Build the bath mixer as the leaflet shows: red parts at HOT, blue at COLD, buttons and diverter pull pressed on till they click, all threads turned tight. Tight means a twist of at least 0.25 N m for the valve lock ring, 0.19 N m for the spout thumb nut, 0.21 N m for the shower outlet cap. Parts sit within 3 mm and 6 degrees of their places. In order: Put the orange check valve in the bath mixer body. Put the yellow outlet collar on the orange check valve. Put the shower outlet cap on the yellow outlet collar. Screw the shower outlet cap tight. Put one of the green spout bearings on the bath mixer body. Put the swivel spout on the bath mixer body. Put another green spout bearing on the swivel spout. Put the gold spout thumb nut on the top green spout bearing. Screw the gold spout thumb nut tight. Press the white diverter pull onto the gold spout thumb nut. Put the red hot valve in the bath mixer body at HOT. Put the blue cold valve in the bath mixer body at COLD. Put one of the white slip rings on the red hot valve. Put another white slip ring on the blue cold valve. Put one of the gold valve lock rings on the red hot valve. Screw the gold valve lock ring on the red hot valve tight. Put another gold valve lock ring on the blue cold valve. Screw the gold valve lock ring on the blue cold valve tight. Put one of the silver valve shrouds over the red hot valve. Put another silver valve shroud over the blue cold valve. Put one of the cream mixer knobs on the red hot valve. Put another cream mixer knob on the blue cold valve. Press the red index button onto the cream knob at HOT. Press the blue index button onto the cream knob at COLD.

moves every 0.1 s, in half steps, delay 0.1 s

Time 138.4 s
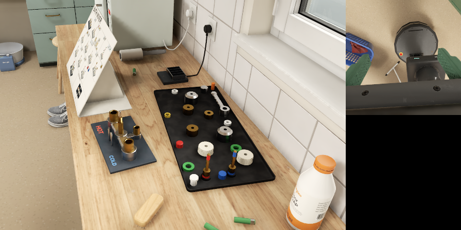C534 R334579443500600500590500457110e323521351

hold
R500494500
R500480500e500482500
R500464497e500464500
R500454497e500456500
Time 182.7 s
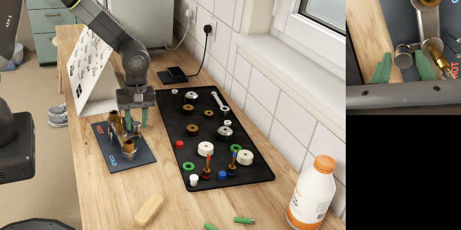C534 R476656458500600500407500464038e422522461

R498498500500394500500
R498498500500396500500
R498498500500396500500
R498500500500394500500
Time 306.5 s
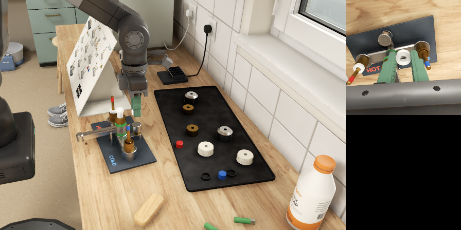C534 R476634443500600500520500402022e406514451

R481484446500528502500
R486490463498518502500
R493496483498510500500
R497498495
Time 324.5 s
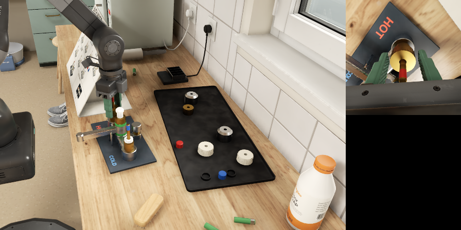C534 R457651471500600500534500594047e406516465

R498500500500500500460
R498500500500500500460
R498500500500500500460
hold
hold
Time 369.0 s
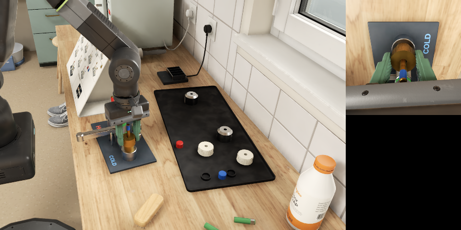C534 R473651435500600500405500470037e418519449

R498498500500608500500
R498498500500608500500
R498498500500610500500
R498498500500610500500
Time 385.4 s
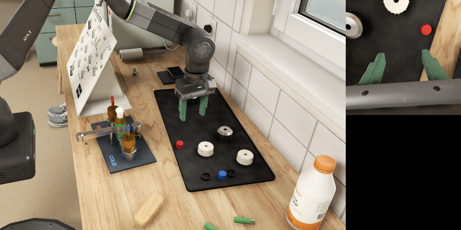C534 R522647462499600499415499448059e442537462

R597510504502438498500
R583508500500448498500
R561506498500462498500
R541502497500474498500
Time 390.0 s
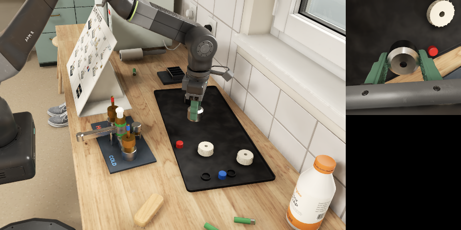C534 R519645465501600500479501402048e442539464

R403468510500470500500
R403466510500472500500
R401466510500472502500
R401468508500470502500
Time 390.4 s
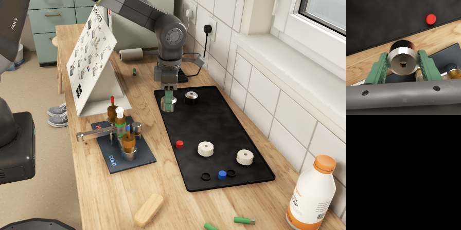C534 R495638468500600500504500400048e422523463

R403468508500470500500
R403468510500472500500
R401468510500472502500
R403468508500472502500
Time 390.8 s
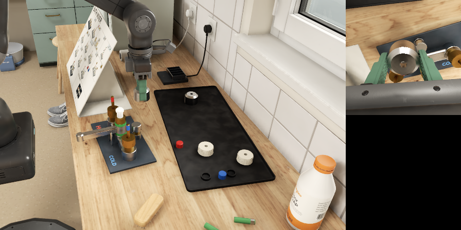C534 R477632470501600500523500403048e408516461

R412472508500474502500
R424482506500478500500
R446498505500484500500
R469510503500490502500
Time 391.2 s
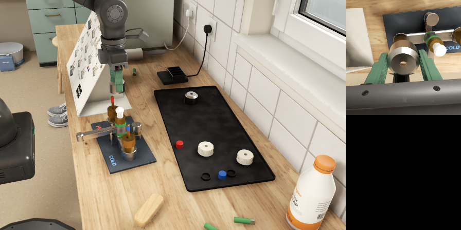C534 R459627471501600500541500409048e390510457

R488510502
hold
hold
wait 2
R500500498
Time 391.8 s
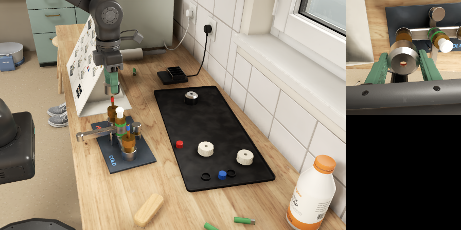C534 R457629472500600500543500410048e389509457

hold
R500500500
R500500500
hold
hold
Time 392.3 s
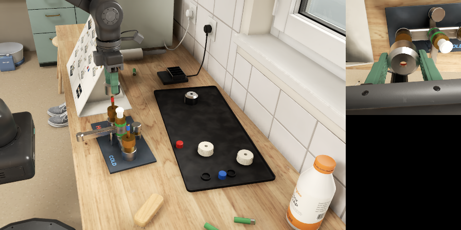C534 R457629471500600500543500410048e389510457

R498506500
R496516499
R496524499
R498526500
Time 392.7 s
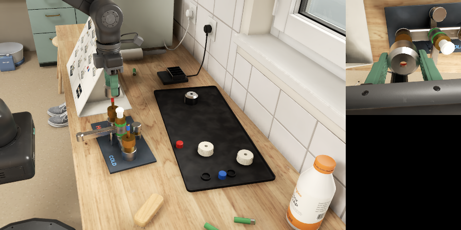C534 R457632471500600500543500410048e390510457

R498528500
R500530498
R500526498
R498520500
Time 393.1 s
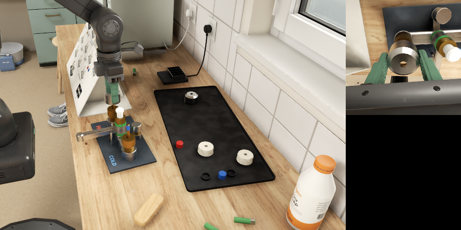C534 R457638471500600500543500410048e395511460

R498518500500498498500
R498518500
R498526500
R498534500
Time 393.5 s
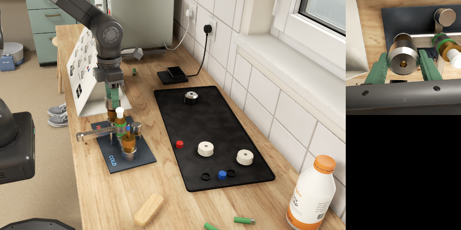C534 R457644471500600500544500410048e400513462

R500538500
R500536500
R498526500
R498514500
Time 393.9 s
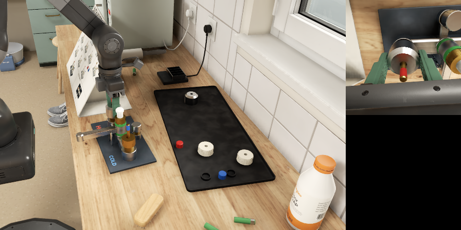C534 R457651471500600500544500410048e405515465

hold
R498500498
hold
hold
R498500500500500500511
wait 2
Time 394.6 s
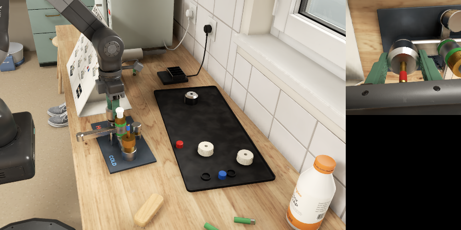C534 R457652471500600500544500410048e406516465

hold
hold
hold
R498496500
R498482500
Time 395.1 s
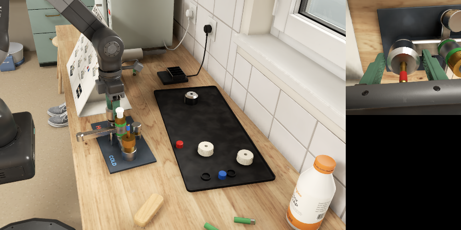C534 R457652471500600500544500410059e406516465

R502464500
R516450501
R534444504
R563462512
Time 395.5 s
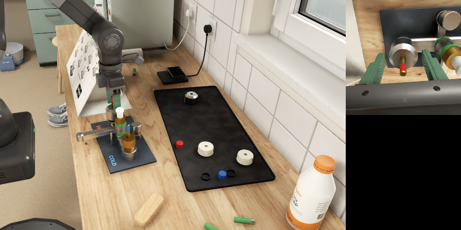C534 R458645472500600500544500410059e402514463

R586486522
R596504530
R596510534500502500500
R591514539
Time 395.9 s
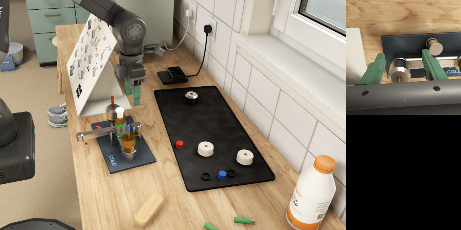C534 R478641477500600500544500410059e414519467

R588514545
R585512552
R580512558
R575514563
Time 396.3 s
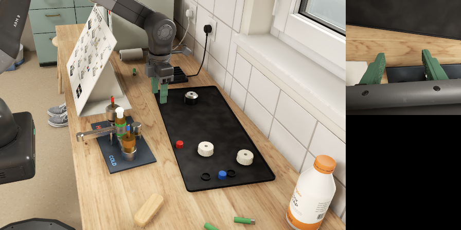C534 R495644486500600500543500410059e425527472

R572514567
R567512572
R561512575
R551510571
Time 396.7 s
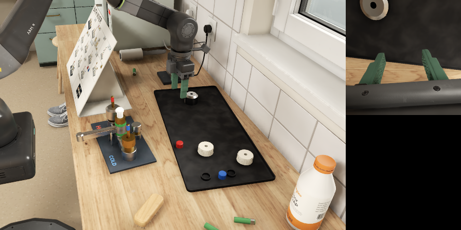C534 R511647501500600500543500410059e436538481

R542508564
R530506550
R519504534
R508500515
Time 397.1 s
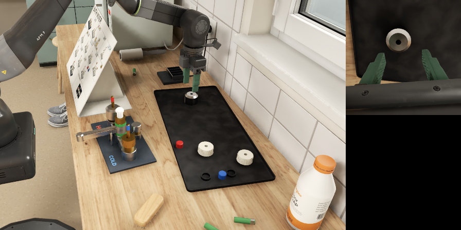C534 R521649515500600500543500410059e442549489

R501498504
hold
hold
R498516498
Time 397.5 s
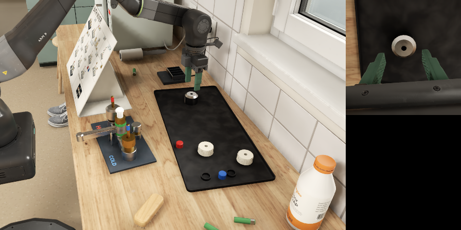C534 R522650517500600500543500410059e443550490

R498534498
R498542498
R498538498
R498536498
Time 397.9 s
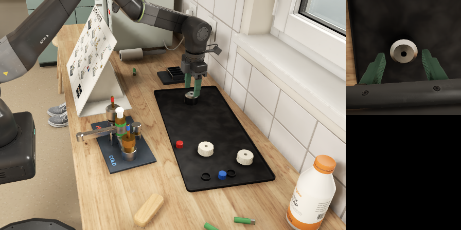C534 R522657517500600500543500410059e445553491

R498536498
R498528498
R498516500
hold
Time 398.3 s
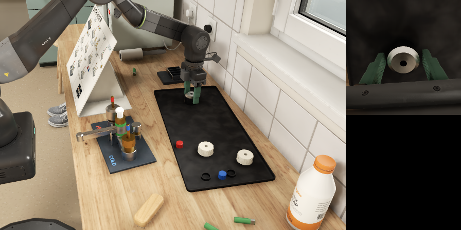C534 R522664517500600500543500410059e447556492

hold
R498498498500500500460
R498498498500500500460
R500498498500500500460
R498498500500500500460
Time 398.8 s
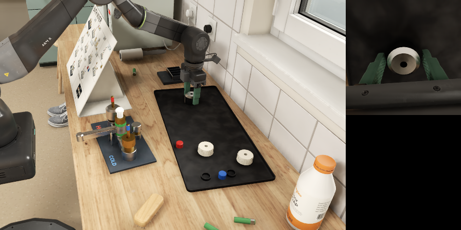C534 R522664517500600500543500410053e447557492

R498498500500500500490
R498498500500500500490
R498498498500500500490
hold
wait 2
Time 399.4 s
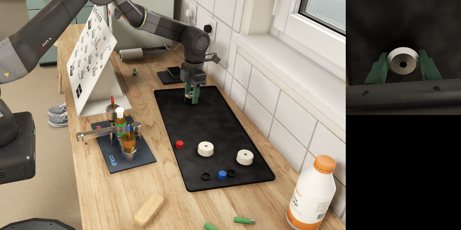C534 R522664517500600500543500410048e447557492

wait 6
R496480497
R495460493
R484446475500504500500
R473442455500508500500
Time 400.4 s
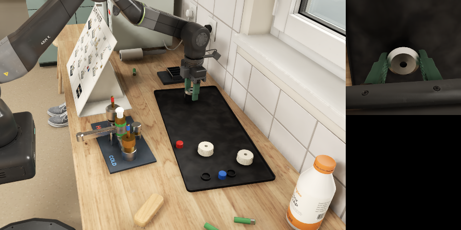C534 R522659516500600500543500410049e446555491

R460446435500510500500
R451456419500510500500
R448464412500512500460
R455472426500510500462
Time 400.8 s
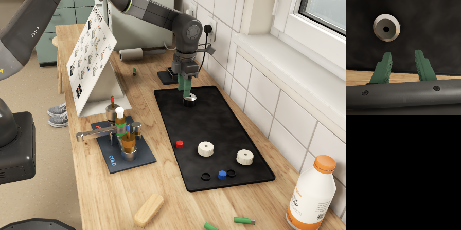C534 R513649501501600500536500407038e438541483

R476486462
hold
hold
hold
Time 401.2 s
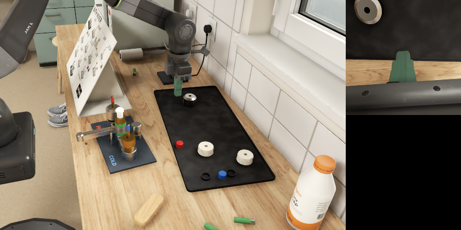C534 R509646494500600500533500406000e434535477

hold
R506500511
R516504527500500500540
R525508545500498500540
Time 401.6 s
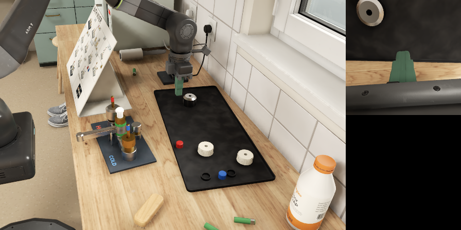C534 R510646496500600500533500406000e434535478

R531508556500498500540
R535508558500498500540
R534508554500498500538
R525506543
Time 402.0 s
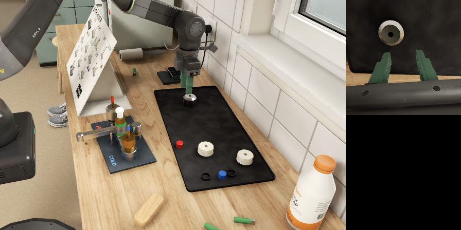C534 R517648507500600500534500406050e439542484

R517504529
R508502513
hold
R498498500
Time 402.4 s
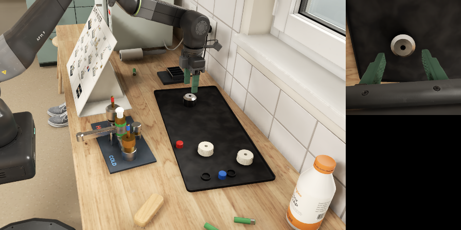C534 R520650513500600500534500406059e442548488

hold
R498500500
R498516498
R498532498
R500540498
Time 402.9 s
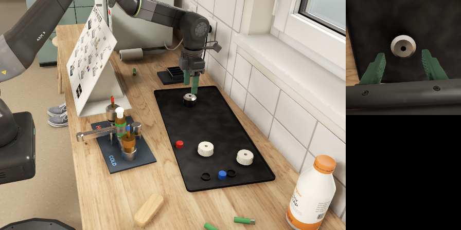C534 R520652513500600500534500406059e442548488

R500538500
R498538500
R496536499
R498526498
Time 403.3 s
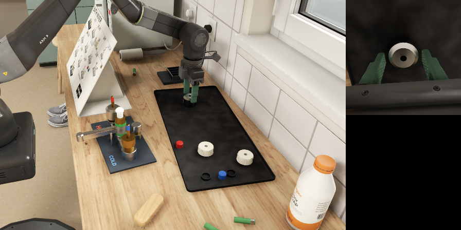C534 R520661513500600500534500406059e445553490

R498516498
hold
R498500500
R500498500502500498460
